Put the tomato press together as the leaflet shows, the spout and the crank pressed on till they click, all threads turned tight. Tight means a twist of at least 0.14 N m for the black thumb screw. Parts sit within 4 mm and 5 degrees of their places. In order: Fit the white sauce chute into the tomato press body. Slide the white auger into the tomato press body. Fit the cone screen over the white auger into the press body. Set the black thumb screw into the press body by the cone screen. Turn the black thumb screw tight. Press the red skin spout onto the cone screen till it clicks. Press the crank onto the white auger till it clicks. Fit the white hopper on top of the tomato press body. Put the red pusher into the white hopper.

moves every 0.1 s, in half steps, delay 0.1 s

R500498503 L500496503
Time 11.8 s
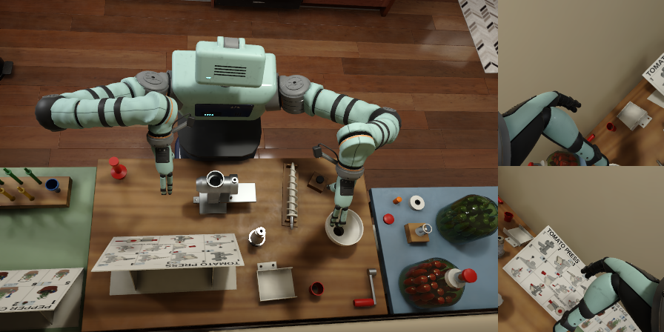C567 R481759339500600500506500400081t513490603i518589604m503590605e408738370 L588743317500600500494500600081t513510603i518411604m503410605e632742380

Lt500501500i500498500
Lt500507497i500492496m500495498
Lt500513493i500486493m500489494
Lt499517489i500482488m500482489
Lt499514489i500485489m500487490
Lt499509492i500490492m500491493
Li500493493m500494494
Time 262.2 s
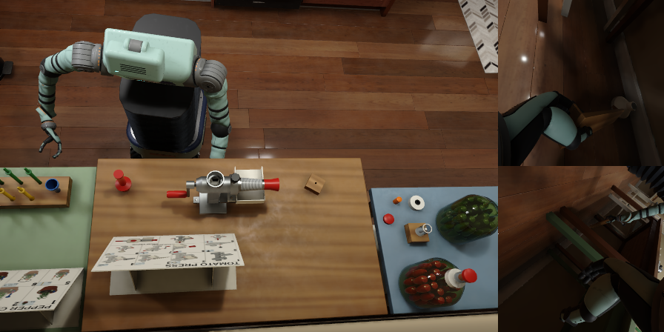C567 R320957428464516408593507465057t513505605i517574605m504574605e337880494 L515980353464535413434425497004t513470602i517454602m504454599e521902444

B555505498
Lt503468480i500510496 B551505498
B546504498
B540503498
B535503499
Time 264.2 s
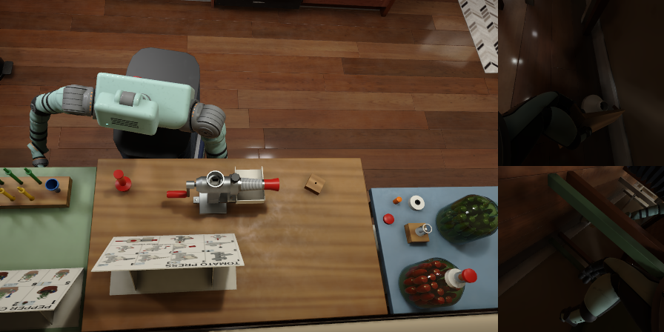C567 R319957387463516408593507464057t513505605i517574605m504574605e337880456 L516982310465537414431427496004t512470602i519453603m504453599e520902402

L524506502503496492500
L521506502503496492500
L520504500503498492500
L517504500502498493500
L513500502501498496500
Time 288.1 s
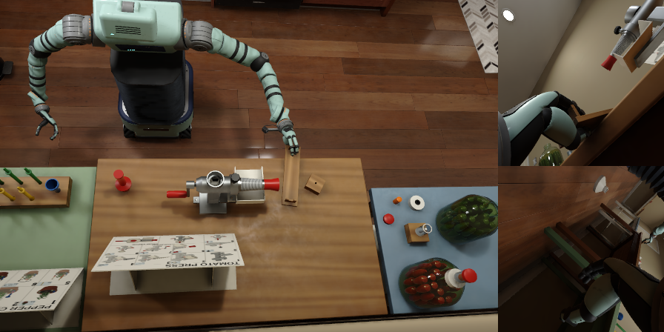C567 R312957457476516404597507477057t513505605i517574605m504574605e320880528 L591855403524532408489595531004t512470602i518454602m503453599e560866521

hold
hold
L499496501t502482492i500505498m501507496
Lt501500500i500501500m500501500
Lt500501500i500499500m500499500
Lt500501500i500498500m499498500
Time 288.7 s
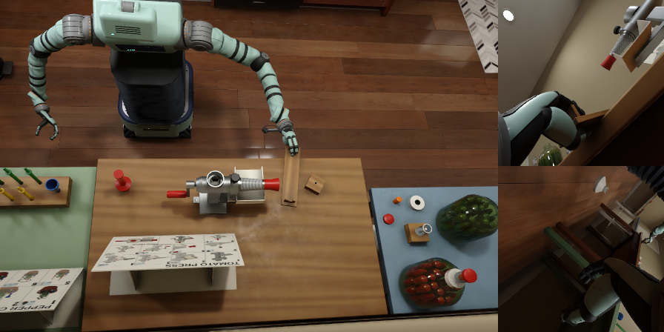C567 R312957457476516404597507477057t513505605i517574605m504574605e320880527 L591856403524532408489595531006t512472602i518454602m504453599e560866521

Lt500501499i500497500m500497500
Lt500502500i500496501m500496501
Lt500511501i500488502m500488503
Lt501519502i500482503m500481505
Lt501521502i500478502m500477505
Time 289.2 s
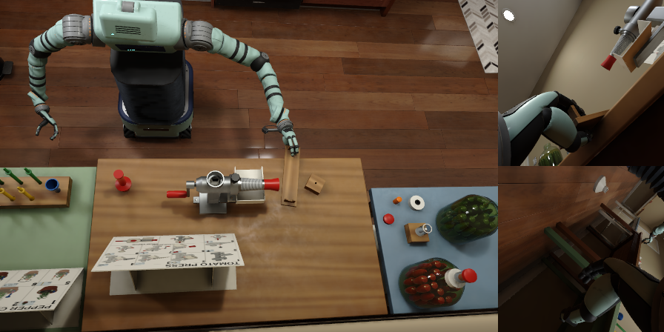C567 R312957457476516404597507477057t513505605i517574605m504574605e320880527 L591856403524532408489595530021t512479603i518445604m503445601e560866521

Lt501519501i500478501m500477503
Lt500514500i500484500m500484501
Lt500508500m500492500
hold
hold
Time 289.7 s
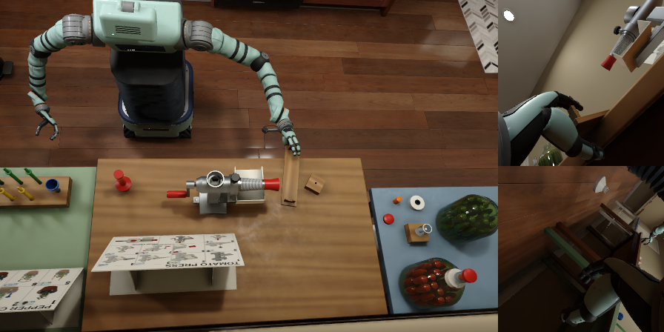C567 R312957457476516404597507477057t513505605i517574605m504574605e320880527 L591856403524532408489595530070t512502604i518419606m503419606e560866521

hold
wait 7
L501488516
L504480533
L505480545
L507482551
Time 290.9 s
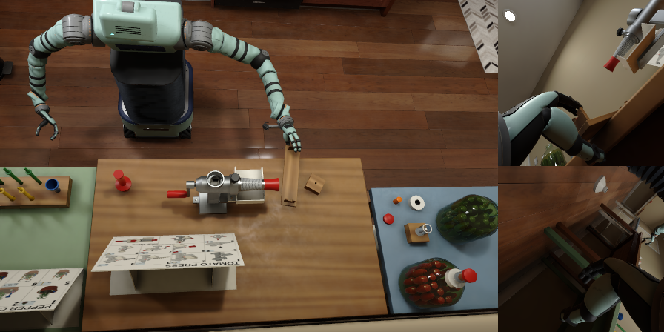C567 R312957457476516404597507477057t513505605i517574605m504574605e320880527 L591853409524532408489595531072t512503604i518419606m503419606e560865527

L509476547
L508466537
L504458516
L502456493
L499466473
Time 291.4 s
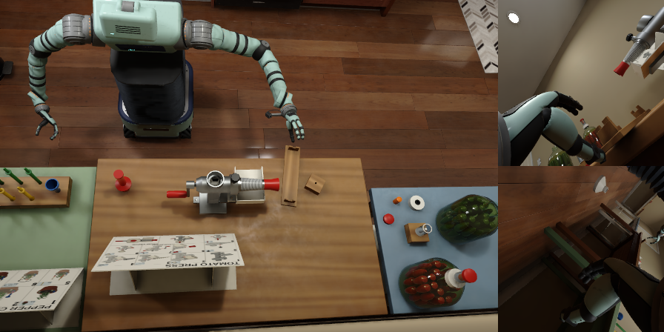C567 R312957457476516404597507477057t513505605i517574605m504574605e320880527 L593844416524532408489595531072t512503604i518419606m503419606e560863532

L497480462
L495488460
L495494469
L496496473
L496496473
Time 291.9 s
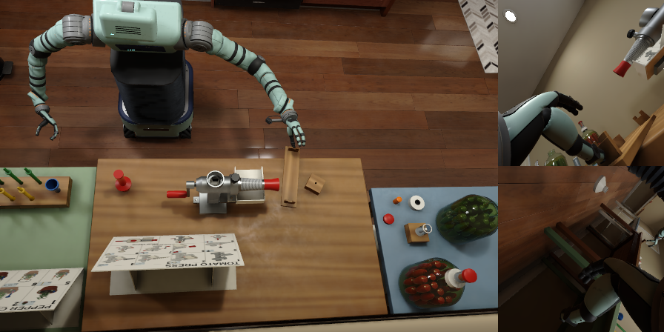C567 R312957457476516404597507477057t513505605i517574605m504574605e320880527 L592842406524532408489595531072t512503604i518419606m503419606e557872520

L496496473
L496496473
L496496473
L498498472
L496496473t501500500
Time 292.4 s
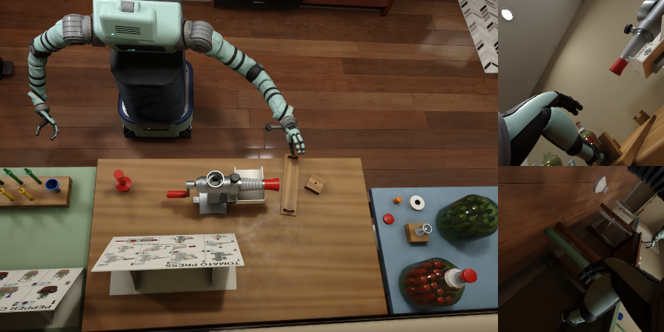C567 R312957457476516404597507477057t513505605i517574605m504574605e320880527 L592842397524532408489595530072t512503604i518419606m503419606e556872510

L496496473
L495496472
L496496473
L498496477
L496494482t500499500
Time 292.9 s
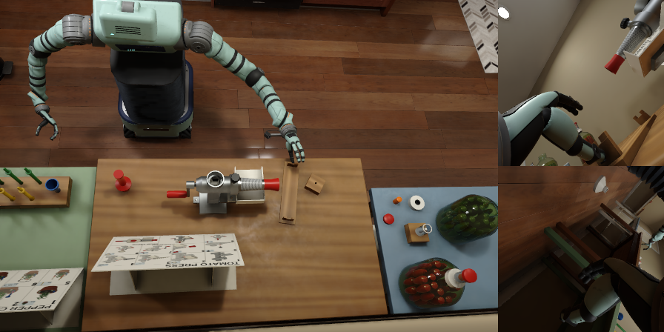C567 R312957457476516404597507477057t513505605i517574605m504574605e320880527 L591842390524532408489595530072t513503604i518419606m503419606e555871504

L497496489
L497496494
L499496499
hold
hold
R507480482499494496500t500503500i500496500m500497500 L501494527501500501500t500496500i500502500m500502500
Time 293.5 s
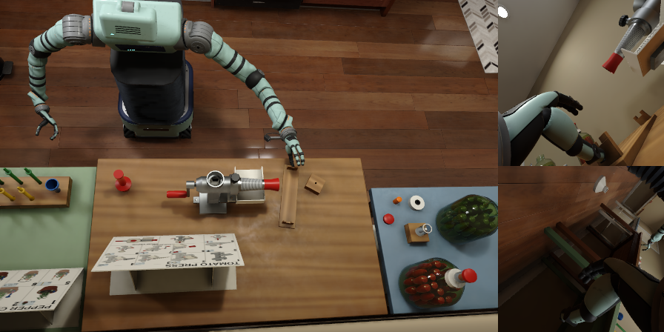C567 R312957457476516404597507477057t513505605i517574605m504574605e320880528 L591842387524532408489595530071t513503604i518419606m503419606e555870501

R516462459500488492500t500508500i500491500m500492500 L502492557504500501500t500491500i500508500m500508500
R527446444502482487500t500512500i500488500m500488500 L497498581507502504500t500487500i500511500m500512500
R535434436500476483500t500501500i500499500m500498500 L493506593513504507500t500488500i500511500m500512500
R542428434502474482500t500506500i500496500m500499500 L485518592521504510500t500488500i500511500m500512500
R548426437505472485500t500501500m500498500 L479528582529504513500t500489500i500511500m500512500
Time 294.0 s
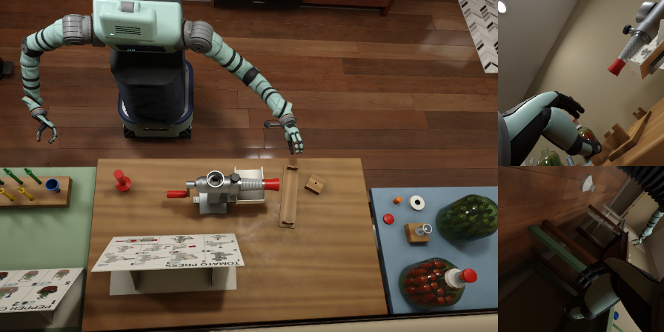C567 R319945444493519402600496492041t513512605i517565605m504566605e312871521 L590843406521541411485591539046t513490604i518430606m503431606e551879515

R553424443506472483500t500504500i500495500m500495500 L473536567532504516500t500497500i500502500m500502500
R558422450507472485500t500504500m500495500 L469542552534504518500t501482496i500511498m500506498
R562422455509472486500t500506499i500497500m500499500 L468546542534504518500t500499500i500504500m500503500
R564422460509472486500t501513497i500492498m500497499 L467548535532502516500t500493499i500508499m500505499
R567422466512472486500t500502500i500499500m500499500 L464550529534500515500t502480493i499516495m501510497e501494524
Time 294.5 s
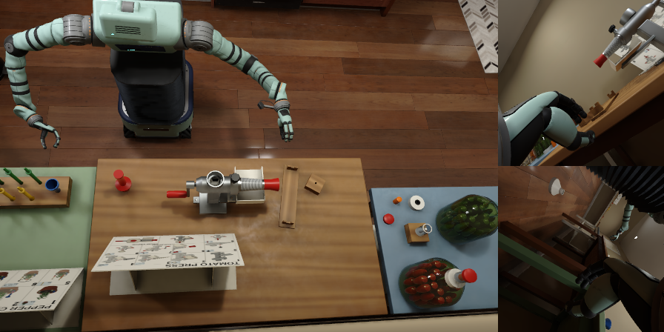C567 R334926430519525405597483515032t513517605i517561605m504562605e305860513 L582855421511566425475574562022t513475603i518442605m503440605e550879528

R568420470513472488500t500497500i500502500 L463550528534500515500t500503501i500499500m501500500
R568418479514472489500i500504501e490446449 L461552526534498515500m500498501
R570416483514472489500t500497501e493444449 L460554525534496515500
R571416487517472492500 L459556523534494515500
R569416491519472493500 L457558525535492513500
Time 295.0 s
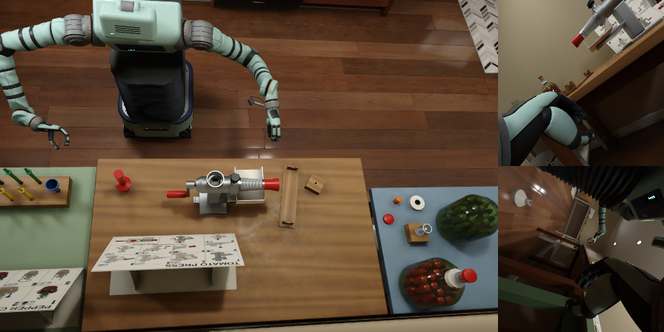C567 R354905423545533417588469536030t513518604i517560605m504561605e301844500 L571871429501587450465547581023t513478604i518443605m504442605e551877534

R568414499520474495500 L456556526534490512500
R566414503521474496500 L456558529532488511500
R566410506521474499500 L454558530532484508500e500500494
R563408508523476500500 L453558532532482505500e499504490
R559406512524478502500 L453560537531482503500e497506491
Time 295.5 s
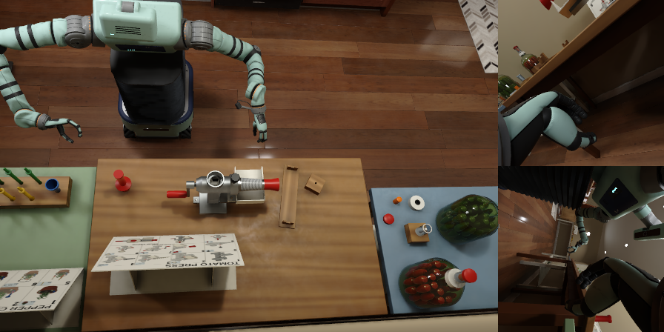C567 R374882423565546439576458549030t513518605i517560605m504561605e302829490 L559888437496598479451516586026t513480605i518442605m503442605e552875536

R553404515524480505500 L453562540530480502500
R549400517525482509500 L451564544528478503500
R546396516525486509500 L451566547527476502500
R539394518525490509500 L454570550525476501500
R532394519524494510500 L455572551524476499500
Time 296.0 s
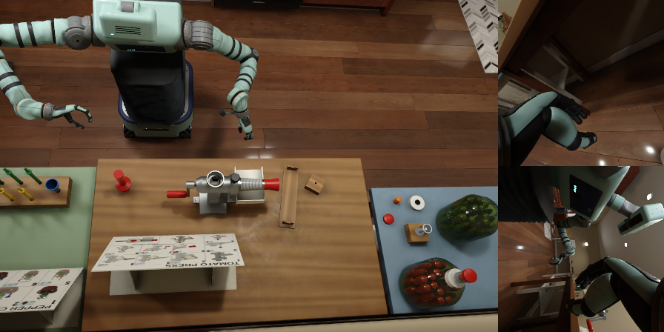C567 R389856427569562464571451551030t513518605i517560605m504561605e304816486 L545907449495600506434493575026t513480605i518442605m503442605e549879536

R528392518524498510500 L456574556521476499500
R522392517522500509500 L459576556518476499500
R517392520518504507500 L464578554516478502500
R512394521517506506500 L466580555513480502500
R509402521517508503500 L468582556510480502500e467514526
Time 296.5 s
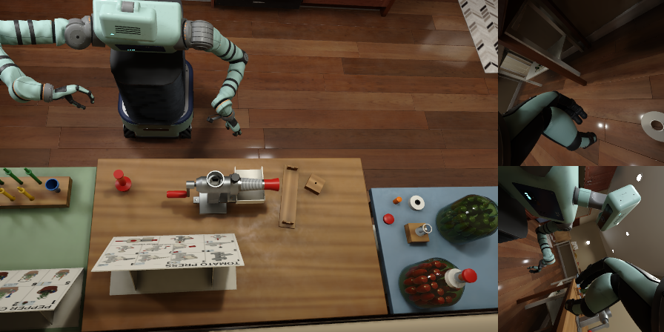C567 R396828432562575479576449541030t513518605i517560605m504561605e306809486 L534929465493597523419481556026t513480605i518442605m503442605e537888540

R505416520514508500500 L469582555507482502500e474508525
R502436517510506499500 L472582555506482503500e475504524
R501456513507504499500 L476582553504484504500e480500522
R501476507 L478584552501486504500e484500518
R500490503 L479586553499486504500e487500515
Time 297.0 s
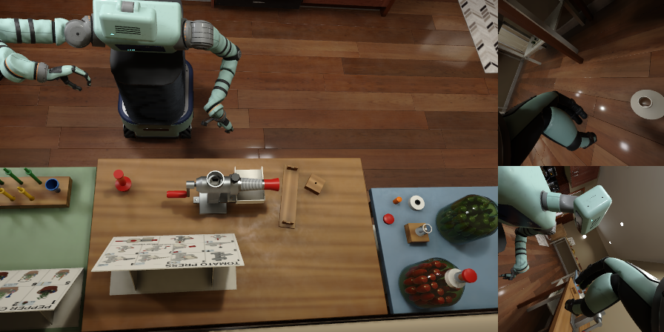C567 R397808437559579484579447530030t513518605i517560605m504561605e307806486 L525952480486595528411475539026t513480605i518442605m503442605e529889548

R500494503 L481586552497486506500e487502512
R500496503500500500500 L481586552497486506500e487504507
L483588552494488506500e489504503
L486588549493490507500e487506498
L486588549493490507500e486510494
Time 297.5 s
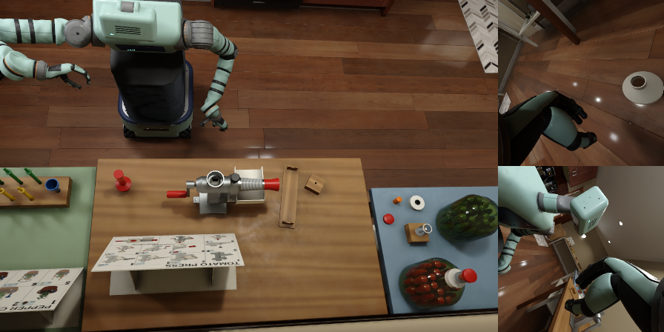C567 R397807437559579484579446530030t513518605i517560605m504561605e307806486 L519978494478595524408472528026t513480605i518442605m503442605e526890551

L486588549491490505500e483514488
L491588548490490507500
L491586545489492508500
L492576541490492507500
L495562532491494505500
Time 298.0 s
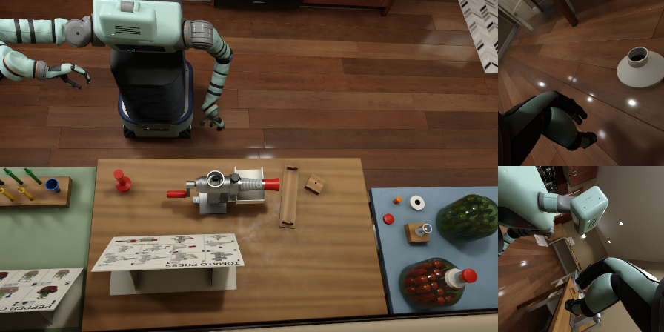C567 R397807437559579484579446530030t513518605i517560605m504561605e307806486 L516999507471595513408468522026t513480605i518442605m503442605e520894548

L497544523493496504500
L497528517496498504500
L498514510
L499506504500498500500
hold
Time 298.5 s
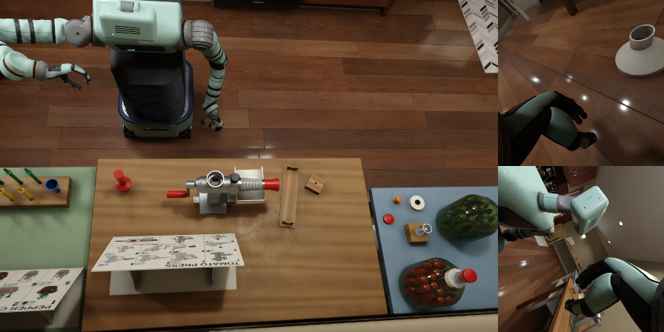C567 R397807437559579484579446530030t513518605i517560605m504561605e307806486 L514999513467594507408466521026t513480605i518442605m503442605e514898542

hold
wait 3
L501498499
hold
hold
hold
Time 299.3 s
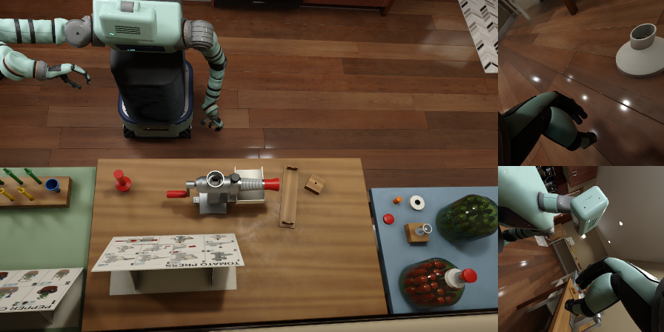C567 R397807437559579484579446530030t513518605i517560605m504561605e307806486 L514999512467594507408466520026t513480605i518442605m503442605e514898542

B503500500
B512501500
B525502500
B538503500
B548504500
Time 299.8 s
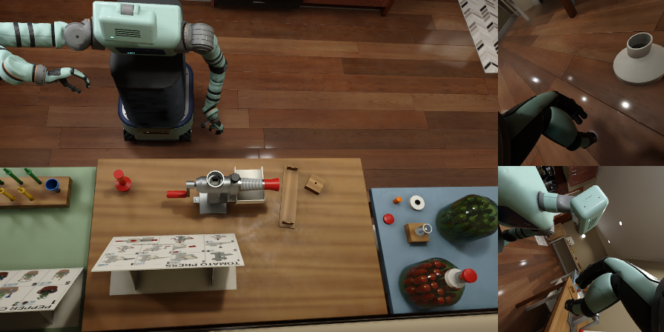C567 R398806431560579484579446530030t513518605i517560605m504561605e307806480 L515999505467594507408466520026t513480605i518442605m503442605e515898536

B555505500
L501498501 B559505500
B560505500
B558505500
R501496504 B553505500
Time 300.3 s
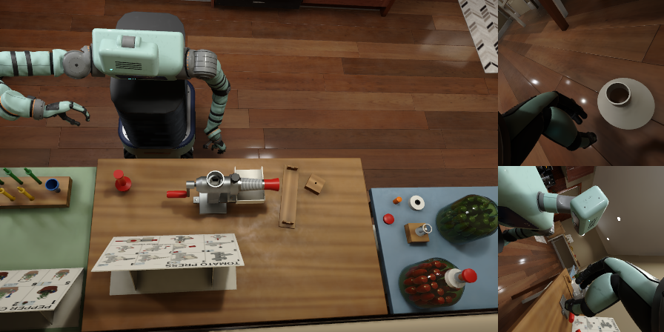C567 R402807398559579484579446530030t513518605i517560605m504561605e312806450 L520999474467594507408466520026t513480605i518442605m503442605e519898506

B545504500
B535503500
B523502500
hold
hold
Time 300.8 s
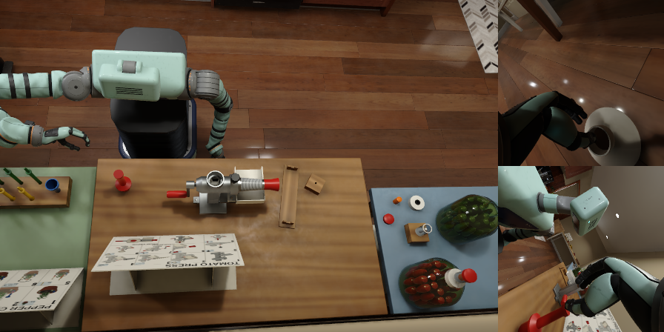C567 R406807379559579484579446529030t513518605i517560605m504561605e315806428 L523999454467594508408466520026t513480605i518442605m503442605e522898484

hold
hold
hold
hold
hold
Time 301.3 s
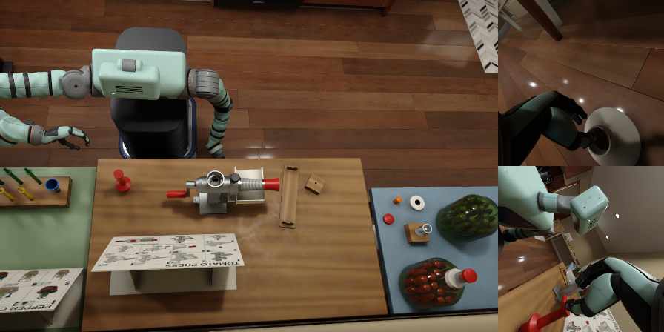C567 R405807379559579484579446529030t513518605i517560605m504561605e315806427 L522999455467594507408466520026t513480605i518442605m503442605e522898484

hold
hold
hold
L498510507
L498522513
L500526508
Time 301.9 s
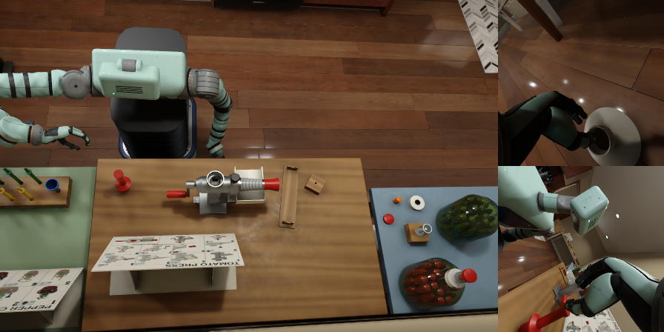C567 R405807380559579484579446530030t513518605i517560605m504561605e315806428 L522999455467594507408466520026t513480605i518442605m503442605e521899483

L500524503
L499520501
L500516500
L500514500
L501512501
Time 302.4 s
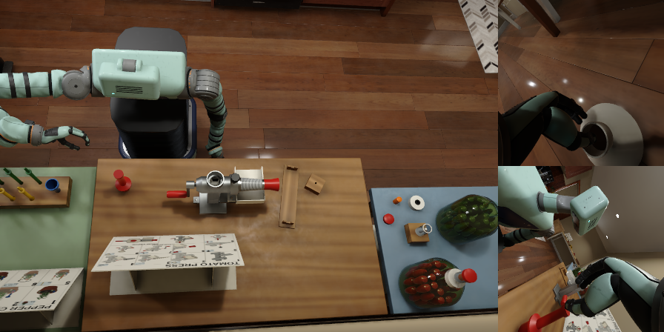C567 R405807380559579484579446530030t513518605i517560605m504561605e315806428 L522999456467594507408466520026t513480605i518442605m503442605e515903473

L500508500
L499504501
hold
L500498500
hold
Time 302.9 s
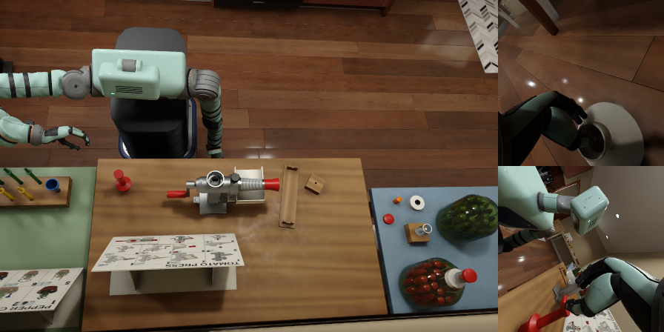C567 R405807379559579484579446530030t513518605i517560605m504561605e315806428 L522999456467594507408466520026t513480605i518442605m503442605e511904464

hold
Lt500496500i500502500m500503500
Lt500494500i500504500m500505500
Lt500494500i500504500
Lt500495500i500504500m500505500
Lt500495500i500504500m500505500
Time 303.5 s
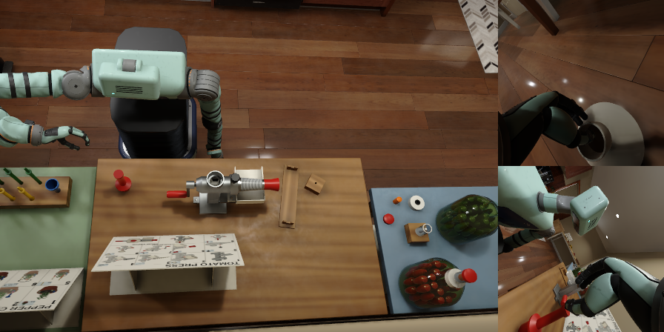C567 R405807380559579484579446530030t513518605i517560605m504561605e315806428 L522999456467594507408466520018t513475605i518445605m503446605e511904464

Lt500495500i500504500m500505500
Lt500495500i500505500m500505500
Lt500495500i500505500m500505500
Lt499495500i500505500m500505500
Lt499495500i500505500m500505500
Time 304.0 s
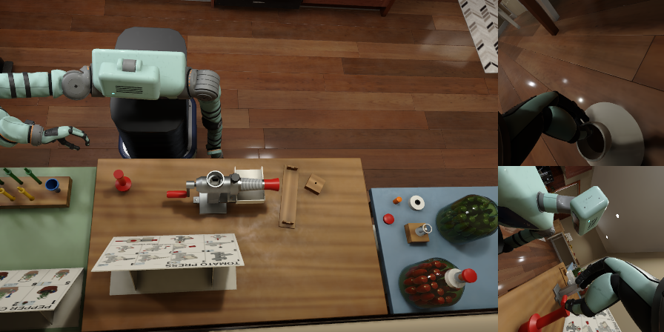C567 R405807380559579484579446530030t513518605i517560605m504561605e315806428 L522999456467594507408466520004t513469605i518451605m503453605e511904464

L497496500t500499500i500505500m500501500
L491494503500500503500t500494498i500504499m500502499
L499486501t502483493i499508496m500505497e512494553
L507480499499500499500t503475488i499514493m501509495
L508476500t502479491i499512494m501508496
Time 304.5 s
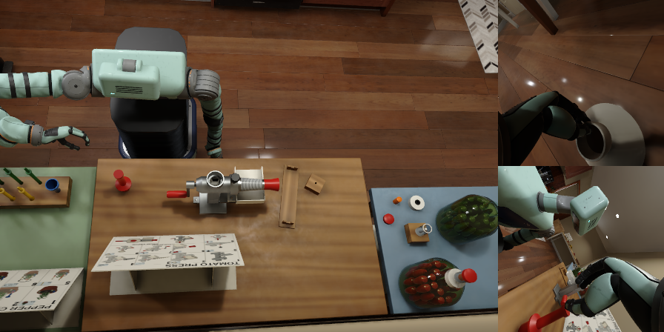C567 R405807380559579484579446530030t513518605i517560605m504561605e315806428 L522999456466594507408465520000t513465604i518455605m503455605e513903473

L506468500t502482492i498511495
L506460500t502480491i496511495
L504458501t502477489i497513494m500509495
L504460501t503475487i498515492m500510494
L504468501i499516492
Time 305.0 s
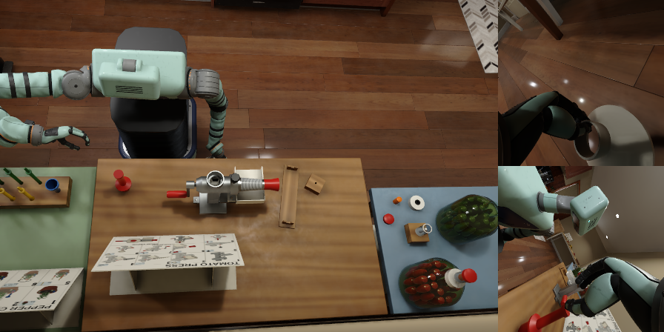C567 R405807380559579484579446530030t513518605i517560605m504561605e315806428 L523999456467594507408466520000t513464604i517455605m504456605e517899486

L501478501m500508496
L500486500
L501492499
hold
hold
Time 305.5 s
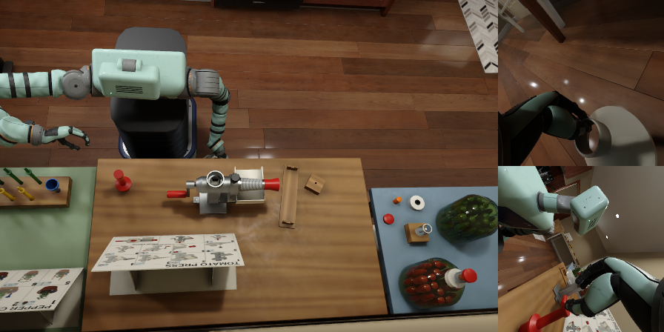C567 R405807380559579484579446530030t513518605i517560605m504561605e315806428 L524999456467594507408466520000t514464604i519455605m502457605e519896492

hold
R501492504 L500494500
R500480506e500494497 L501484496t501476488e483490502
R500466508497500500500e499480499 L502470493499500501500e467478501
R498454510e501470499 L499458496e465464498
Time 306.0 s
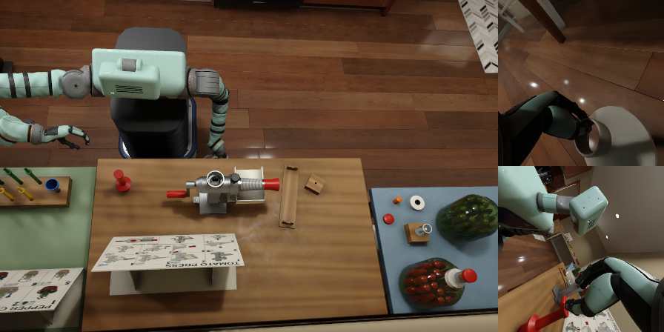C567 R405805380559579484579446530030t513518605i517560605m504561605e315805427 L524999456467594507408466520000t514464604i519455605m502457605e518895493

R500448508e503468494 L499450499499500499500e467458501
R501446504500500500500e506466492 L499446499e470456504
R501452501e506466494 L500452500500500500500e477458497
R501454501e504462499 L500456500e482458493
R501456501e506462500 L500456500e485458493
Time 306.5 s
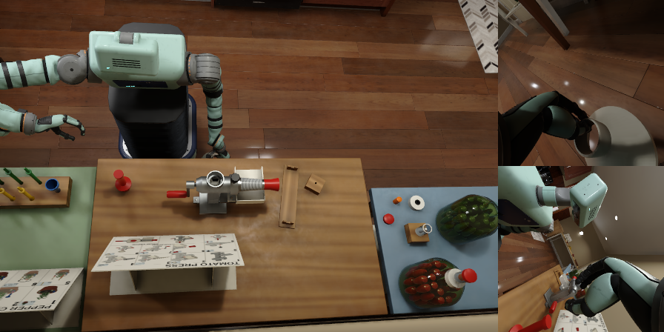C567 R405790381560578483579446531030t513518605i517560605m504561605e316793428 L524995455467594506408466521000t514464604i519455605m502457605e509881494

R501460501e504462501 L501460501e489460488
R500462500e504464501 L501460501e489460488
R500460500e506464500 L501458501t500477488i498517491m502508495e489458488
R501460501e506462503 L499460501e490458487
R501462501e506462503 L499460504e492458486
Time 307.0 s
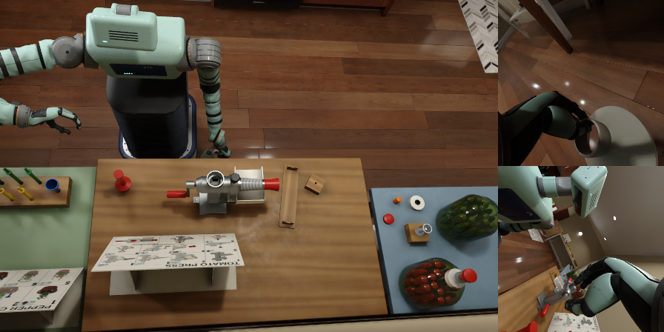C567 R405780381560578483579446530030t513518605i517560605m504561605e317784428 L524985454467594506408466521000t514464604i518455605m502457605e506872492

R501462501e507462502 L500460506e493456484
R500460500e507460502 L500458503e495456483
R501462499e507460502 L500460503503500500500e496456482
R501466499e507462502 L501464507e498458477
R501474499501500501500e507466502 L501470507e505458462
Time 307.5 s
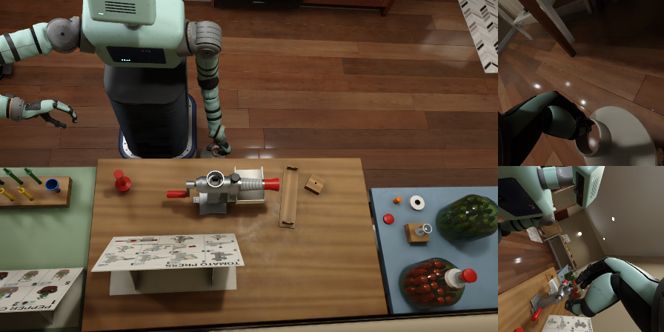C567 R405769380560578483579446530030t513518605i517560605m504561605e318773430 L524975455467594506408466520000t513464604i516455605m503457604e504860488

R501486499e506478500 L500482506e509468458
R501496499 L499494504501500501500
hold
hold
R501492504500500500500
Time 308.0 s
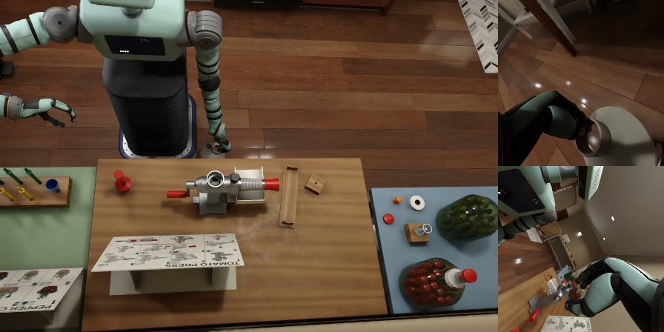C567 R405767379559579484579447530030t513518605i517560605m504561605e319768430 L524971457466594507408466520000t513464604i516455605m503457604e505853481

hold
R498488510503500500500 L507488502499502501500t499477488m501508496
R491474517507500502500 L520470500496506507500
R484460527510500502500 L533448496493512513500
R481452532513500502500 L540426495488518520500
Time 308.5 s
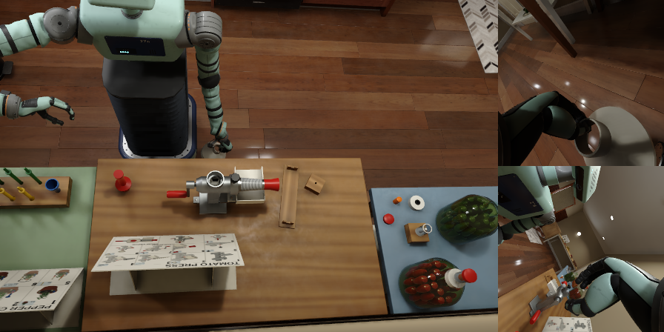C567 R404764382559580487579446528030t513518605i517560605m504561605e318766432 L527967457464593507410463524000t513464604i516455605m502457605e506852493

R481450535516498502500 L541414497485520522500e573468596
R480448534516498502500 L540410498485520525500
R480450531516498502500 L540408498487520524500
R481452532516498502500 L538406497488518522500
R480452534516500502500 L535404496488514522500
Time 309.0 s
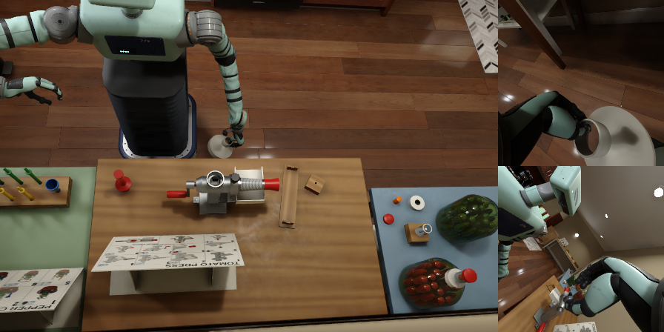C567 R398752390558582498580444521030t513518605i517560605m504561605e317761435 L536946456449586505423452543000t513464604i516455605m502457605e523844512

R478454532514500500500 L533402496490512521500
R482458528511498500500 L531402495490512518500
R488470520508498500500 L530402494490510518500
R493482513506500500500 L527402493493506518500
R497488508504500501500 L523400492494504517500t499477488
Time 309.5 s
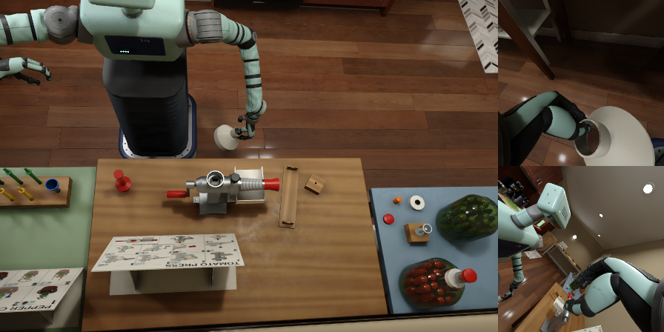C567 R393741398557582509580442515030t513518605i517560605m504561605e316757439 L544917454434575504440444557000t512464604i516455605m502457605e545825523

L517398489494504517500
R499496504 L513400488497502517500e537446512
L509400486498498516500
L502400484498496516500
L498402480501496516500
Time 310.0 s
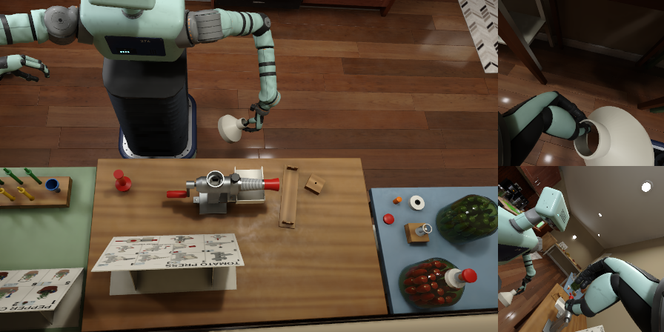C567 R393740398556582510581443514030t513518605i517560605m504561605e316757439 L547892451425566504449438560000t512464604i516455605m502457605e553812526

L492404477502494517500
L486404474502492517500
L482406470504490516500
L477410467505490517500e524458482
L471414464508490520500
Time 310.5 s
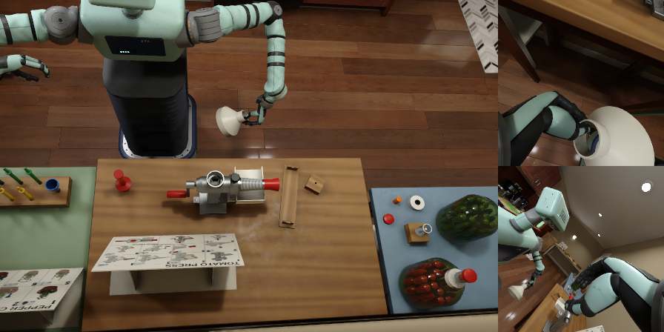C567 R393740398556582510581443514030t513518605i517560605m504561605e316756439 L543866445416554501455430556000t512464604i516455605m502457605e562795525

L467418460508488520500
L463420455508488520500
L461424454509490521500t498477488m502509495
L457428450509488524500
L453434448508488526500
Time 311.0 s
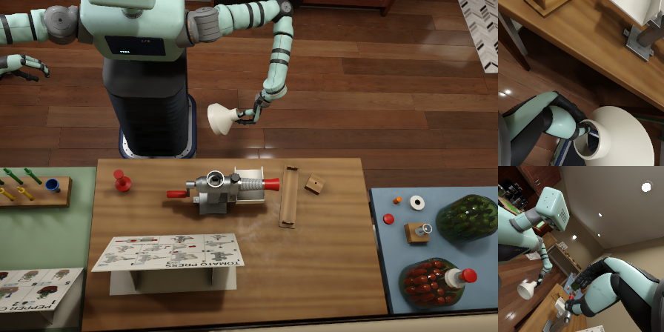C567 R393740398556582510581443514030t513518605i517560605m504561605e316756439 L533844433408538496464418545000t512464604i516455605m502457605e569784516

L452436447508490526500
L452440444511490526500
L449442444509490527500
L446444444508490528500
L445448442508490528500
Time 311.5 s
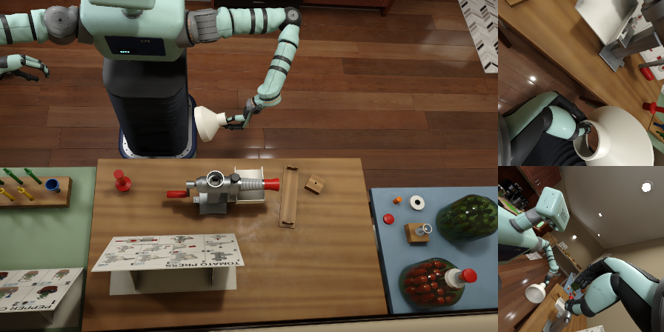C567 R393740398556582510581443514030t513518605i517560605m504561605e316756439 L518825415402513488484407533000t511464604i516455605m501457605e575778497

L443450444509490527500e510498432
Re501502496 L440450444508490528500e504526438
L437452444505492528500e500542434
L435454446505492528500e497538431
L432456449507492527500e494540431
